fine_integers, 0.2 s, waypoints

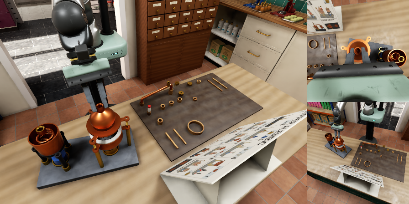R 690 -128 246, 47 0 -88, 0 -100 0, 21. Base. Camera 1053 -181 588, -61 39 -69, 51 86 4
68960,-12763,24590,30447,-2,7636,2147,0,0,0

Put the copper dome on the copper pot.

68897,-12706,24404,30441,-9,7628,0,2,-3,0
